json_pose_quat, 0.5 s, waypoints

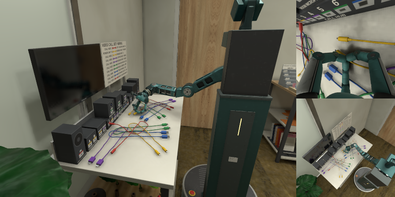R 22 630 14, -49 31 -81, 69 -43 -58, 2, tips 0 -6 134, 9 5 136, -10 6 136. Base. Camera -1027 289 535, 91 22 -35, 23 -97 -1
{"arm": {"position": [0.022, 0.630, 0.014], "rotation": [0.268, -0.833, -0.462, 0.148], "gripper": 0.002, "thumb": [0.000, -0.006, 0.134], "index": [0.009, 0.005, 0.136], "middle": [-0.010, 0.006, 0.136]}, "base": [0.000, 0.000, 0.000]}

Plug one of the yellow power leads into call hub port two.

{"arm": {"position": [-0.031, 0.611, 0.066], "rotation": [0.283, -0.868, -0.388, 0.124], "gripper": 0.000, "thumb": [0.000, -0.001, 0.131], "index": [-0.003, -0.002, 0.127], "middle": [0.003, -0.002, 0.127]}}
